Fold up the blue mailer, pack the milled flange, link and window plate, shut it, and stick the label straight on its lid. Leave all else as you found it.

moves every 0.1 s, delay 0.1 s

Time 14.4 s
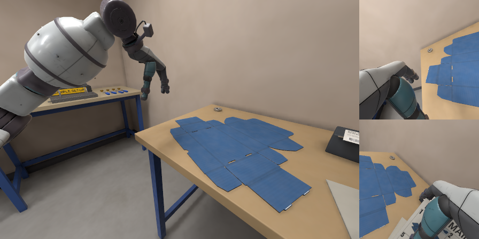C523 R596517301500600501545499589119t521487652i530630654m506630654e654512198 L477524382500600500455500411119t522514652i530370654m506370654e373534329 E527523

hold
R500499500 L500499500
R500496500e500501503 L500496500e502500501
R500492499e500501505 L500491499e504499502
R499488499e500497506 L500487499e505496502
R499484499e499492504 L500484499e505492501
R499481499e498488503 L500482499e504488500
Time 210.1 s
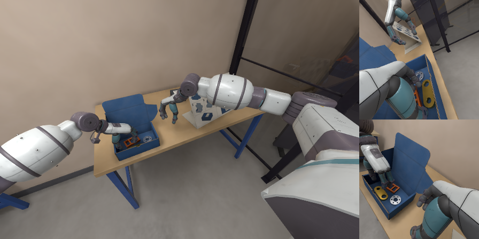C542 R487622394491597479430509571056t521520653i530596655m506596654e617570343 L426652366500600500424500435057t521481653i530404654m506404655e357591249 E475542

R511500505498507500500 L500516500
R501502500
hold
hold
hold
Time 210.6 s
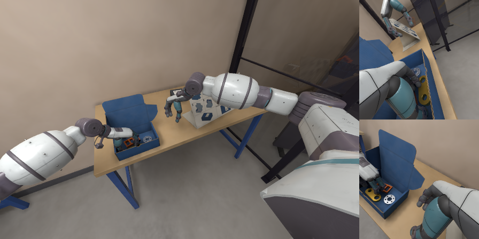C542 R490622396490597478434510575056t521520653i530596655m506596654e618570342 L426655366500600500424500435057t521481653i530403654m506404655e358591249 E475542

hold
R500502500
Li500501501
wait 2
L500502499
L500503499
L500506499
L500509499i500500499
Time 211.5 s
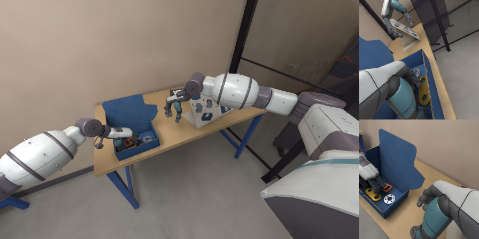C542 R490622396490597478434510575056t521520653i530596655m506596654e618570342 L426655366501600501424501435056t521481653i530404655m506404655e357592249 E475542

L500511499
L499513499
L499514499i500499501
L499515499
Li501498502
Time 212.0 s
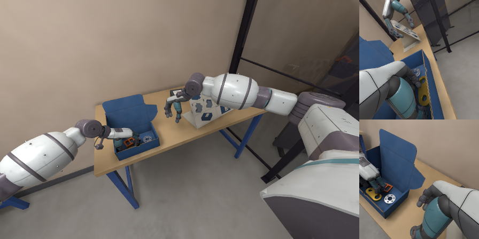C542 R490623396490597478434510575056t521520653i530596655m506596654e618570343 L426656367502600502424503435055t521481653i529406653m506404655e357593249 E475542

L498516498i501497502
Li501496502
Li501495502
hold
Li501495501
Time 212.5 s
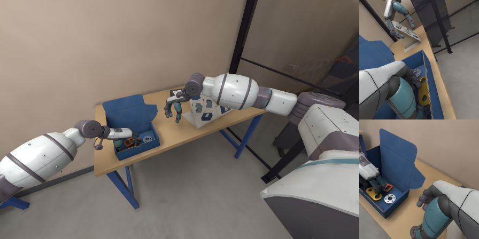C542 R490623396490597478434510574056t521520653i530596655m506596654e618570343 L426656367504600503424505435055t521481653i530406655m506404655e357593249 E475542

R495500507 Li501495501
R483501523 Li501494501
R471502537499501499500
R465502543497501497500e452505526 Li501494501
R463503539496501496500e448502526
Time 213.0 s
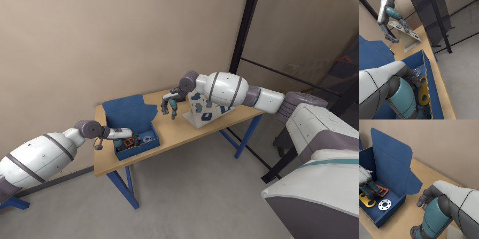C542 R480623408491596475435513575056t521520653i530596655m506596654e604573350 L426656367504600503424504435056t521481653i530405654m506404655e357593248 E475542

R461504524497500496500e452502521
R464507507499500498500e464504513 Li500493502
R476510490503500501500
R491513480508500506500
R509515475512500510500 Li500493501
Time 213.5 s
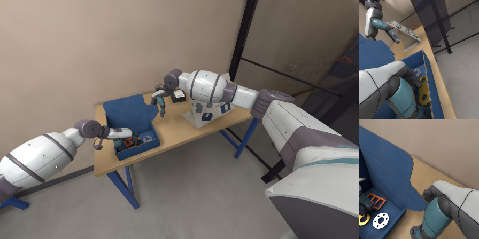C542 R466627410493596474435515575056t521520653i530596655m506596654e590575356 L426656367504600503424505435056t521481653i530405655m506404655e358593248 E475542

R519514475515500514500
R516514474517499516500
R506514473517499516500i499496500 Li500493501
R495512474517499515500
R486511477517498515500i500494500 Li500492501
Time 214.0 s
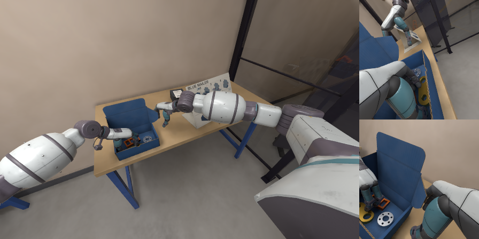C542 R469633398468595503436477573058t521520653i529600655m506596654e611582343 L426656367504600503424505435056t521481653i530405655m506404655e357593248 E475542

R475508483516498515500i501494499
R466506490514498513500i501495499
R460506496510499510500e474543490
R457508503507500506500e467536497
R458511512504500503500i501502501 Li501492501
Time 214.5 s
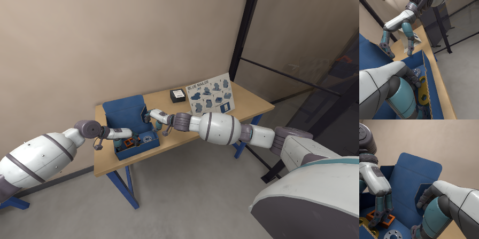C542 R452635393448582524443446562053t521521653i530592654m505595654e606606333 L426656367503600503424504435056t521481653i529404655m506404655e357593249 E475542

R466508512i501503501 L500517500
R490499496499500499500
R513492478498500498500i500502500m500502501 L500517499
R523489470497500498500m500503501
R524489469496500497500e527484495 Li500495501
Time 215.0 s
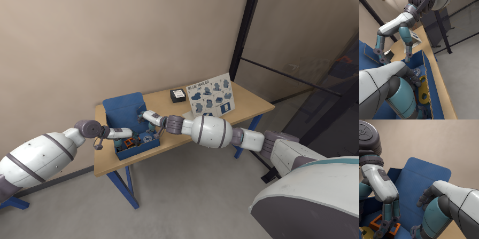C542 R448634388449582524443446562055t521520653i530596655m506595654e602609333 L426656367504600503424505435057t521480653i530402655m506404655e358593248 E475542

R523490469496500497500e527482496
R520491473497499497500 L499518499
R512497484 Li501496501
Rm500499500
hold
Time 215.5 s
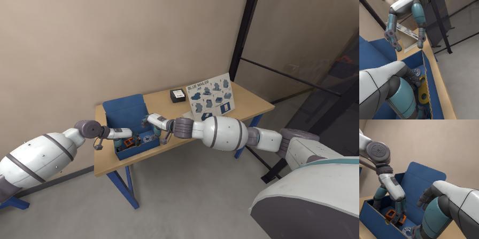C542 R457629375452585521441451564056t521520653i530596655m506597655e613603330 L426656367504600503424505435057t521480653i530402655m506404655e357593249 E475542

Li500497501
hold
hold
R499501504 Li500498501
hold
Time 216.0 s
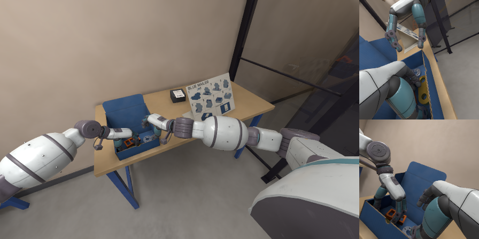C542 R457629375452585520441451564056t521520653i530596655m506596655e613602330 L426656367504600503424505435057t521480653i530403655m506404655e357593248 E475542

hold
Li500498500
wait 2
R494487500503504500500 Li500499501
R488465497509510501500
R483452496513513502500
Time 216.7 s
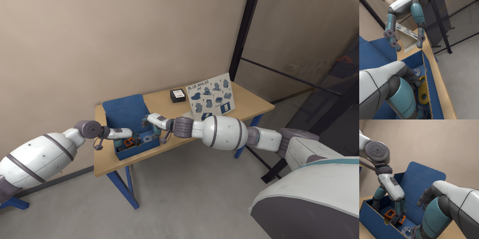C542 R457627375452585523442450565056t521520653i530596655m506596655e612603330 L426656367504600503424505435057t521480653i530403654m506404655e357593248 E475542

R482450498514514502500e463522507 Li501499502
R480454506512513501500e457514513
R478458515510511500500e454507518 L499518499
R476462524508509499500 L499519499
R475467530507508498500 Li500500501
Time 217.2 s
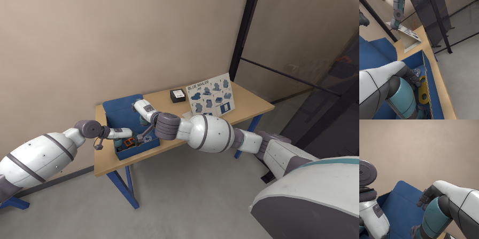C542 R447599378459575552459434563056t521520653i530596655m506596655e588612338 L426656367504600503424505435056t521480653i530404655m506404655e357593249 E475542

R475475537506506499500
R475487543505503501500e471494513
R476498547504501502500e479494510
R477503548504500502500e480496507
R481512541e485502502
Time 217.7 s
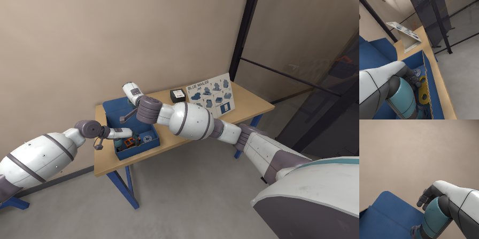C542 R435590396463570561464429560056t521520653i530596655m506596655e575609344 L426656367504600503424505435056t521480653i530404655m506404655e358593249 E475542

R486522530501500501500e490506498 Li500499500
R490529523e494510495
R491531520e494511494
R493528515503500502500e496514491
R496523509506500504500e499518486 L498518498
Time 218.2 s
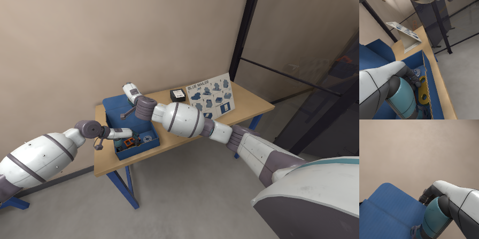C542 R428600411462569562464427559056t521520653i530596655m506596655e569612343 L426656367504600503424505435056t521480653i530404654m506404655e357594249 E475542

R501516499512500507500t501499500e504526478
R505511489517500510500e508535469
R508512483520500512500t501501500i499498500m500499500e508542461
R508514481521500512500t501506500i499494500m500498499e508538462
R508522483518500510500t501511499i499489500m500496499e509528468 Li500501502
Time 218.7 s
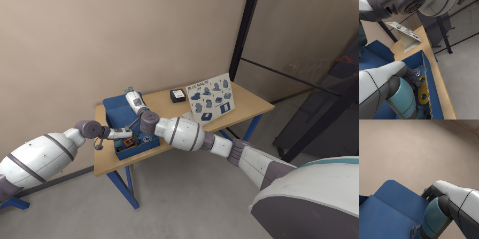C542 R429603409454547575476412541060t521520653i530605654m506596655e571626332 L426656368504600503424505435057t521480653i529403654m506404655e357594249 E475542

R508531487513500507500t502515498i500482500m500495499e509521474
R508536488507499504500
R508535486t500491501i500494500m500503500
R510524481499500499500t499486502m500502500
R513517474495500497500e520504486 Li501501500
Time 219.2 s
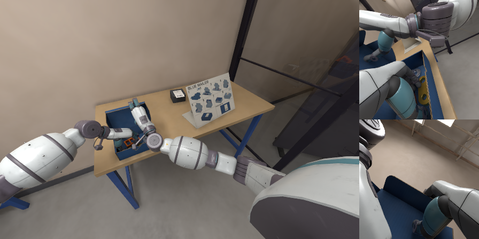C542 R434613399450526582487403522045t522533652i530599655m506598655e576635319 L426656367504600503424505435056t521480653i529404655m506404655e357594249 E475542

R516504468491500495500i500491500e525499490
R518492465488500493500t500498500i500488500m500489499e526494496
R515478471485501492500i500488500m500489499e518488508
R509466480483502490500i500489499m500491499e504480523
R504457486481502489500m501494499e490474535
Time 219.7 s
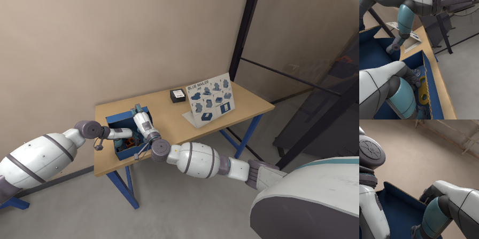C542 R443609381454546576478411540054t521520653i530595655m506595654e587632319 L426656367504600504424506435056t521480653i530404654m506404655e357594248 E475542

R502453490479502487500m501500500e477470542
R500462493481501489500i500499500m500503500e474475536
R499480496489500494500i500505501m500504501 L498519498
Ri500506501
hold
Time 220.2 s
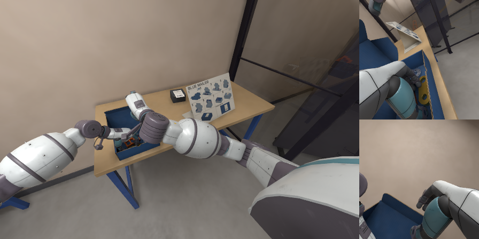C542 R445592375465570562466429562052t521520653i530591654m506595654e579622332 L427656367504600503424505435056t521480653i530404655m506404655e358593249 E475542

hold
hold
hold
R497503503
hold
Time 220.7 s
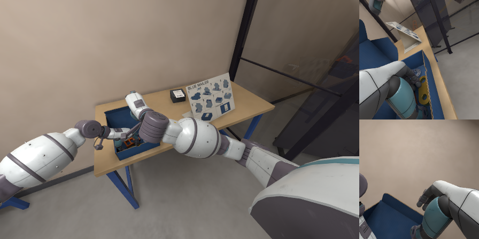C542 R445592375465571561466429562055t521520653i530596655m506596655e578622332 L426656367504600503424505435056t521480653i530404655m506404655e358593249 E475542

R498503503 Li499501501
hold
hold
R506500509496496496500t500502500i500498500m500498500 L499498497
R513497515493493494500t500506500i500494500m500495500 L501476496
R517492517491491494500t500509500m500495500 L503455498
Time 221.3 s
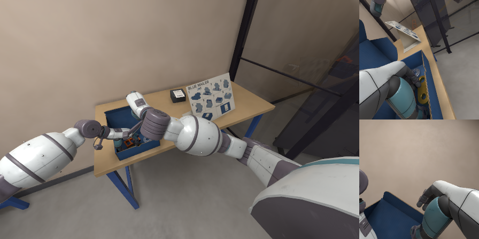C542 R448592377466575556459434563051t521522653i530593655m506594655e583618334 L427652365502600501424502435056t521480653i529405655m506404655e357591247 E475542

R519492514491490493500t500505500i500494500m500495500 L503446497499499502500t500498500i501504499m500502500e491472504
R519495513490491493500t500504500i500494500m500495500 L495454489499495502500t500495500i501507499m500506500
R517496513490491493500t500503500m500495500e526466512 L483461483498491502500t500491500i500508499m500509500
R515496514490491493500t500503500 L471467479498487501500t500490500m500506500
R514496516490490493500t500505499i500496499m500498499 L465468477498484501500t500496500i500504500m500506500
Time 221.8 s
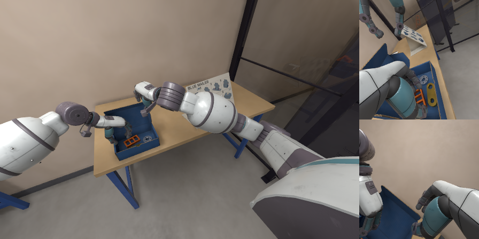C542 R457588384468587538441451564035t522529653i530585655m506586655e596600341 L420627359498600500433499426040t521473653i530413654m506412655e349578242 E475542

R511498516490490493500t499500500i500500499m499499500 L465470476498483501500t500497500m500503500
R508499517491491493500t500501500i500501500 L468469479498484502500
R502501518492491492500 L472465491499487502500t501491498i500506499m500503499
R496503519493490492500 L477462505499489501500t500500499i499500500m500501500e495479499
R491505520494489492500 L482460519499491500500t500501500i500499500m500499500e499480513
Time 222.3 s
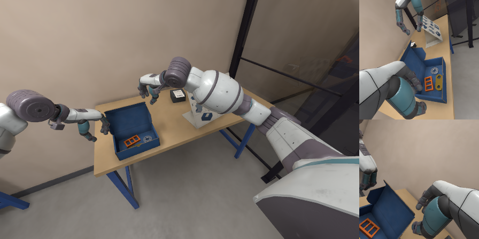C542 R459587393476595520424469558033t521531653i530585655m505585655e596588348 L404607353496600498455496411028t522466652i530418654m506416654e342568231 E475542

R489506522495489492500 L486459527500492500500m500499500e503482522
R487506522495490491500 L490464530500493500500m500499500
R487505521495490491500 L493471532500494501500
R487505519495490492500 L499488537500496501500
R487506520495490492500 L505504543
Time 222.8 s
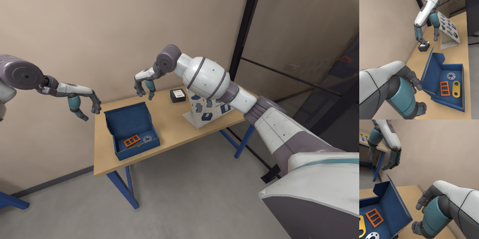C542 R453589403489599507411487544033t521531653i530585655m505585655e583582355 L399590369496600497466496406034t521470653i530415654m506415654e346561245 E475542

R487505521495490492500 L509513547501498501500
R487508519495491492500 L509517545501498501500e518504535
R492521511497494495500 L505527527
R497535503 L501537508
R501542498e507517493 L499543497
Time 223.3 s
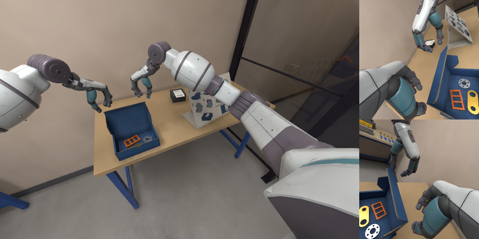C542 R449596409500600499405500532033t521531653i530585655m505585655e571579358 L402599385496600496468495405034t521469653i530415654m506415654e353563258 E475542

R501539497 L499540496
R500535495 L503534496502500500500
R499532491501500501500 L508530494
R500521485503500501500 L513520490503500502500
R502512479505500502500 L516511485505500503500e494505486
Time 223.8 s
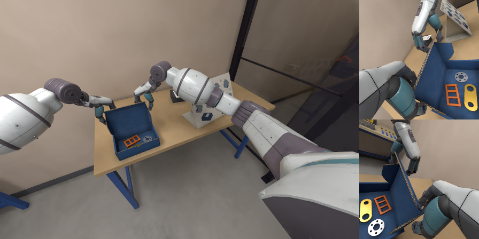C542 R449614407499600501405499532033t521531653i530585655m505585655e574587355 L404617383495600499468497405035t521470653i530415654m506415654e354573255 E475542

R507508473507500504500 L518509477507500504500t500499500
R512509470509500505500 L516510472509500504500
R514511471510500505500 L515512471510501505500t501498500
R513514472509500505500 L514515472510501505500
R512518474509500505500 L513519474509501505500
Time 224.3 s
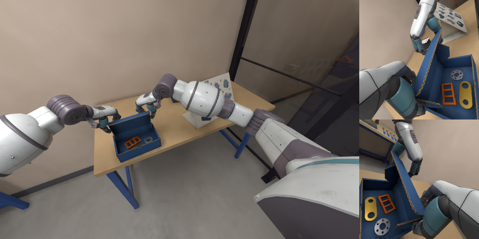C542 R454619392491598518406485531034t521530653i530585655m505585655e591595346 L412622370487598517467511406035t521470653i530414654m506415654e348579241 E475542

R511521477510500505500 L511522476509501505500t501498500i500502500
R510523478510500505500t501501500i500499500 L511524478509501505500
R509523480509500504500e523513480 L509524479509501504500t501498500
R505514488506500502500t501502500 L506517487505501503500t501498500i501504500
R501505496t502503500
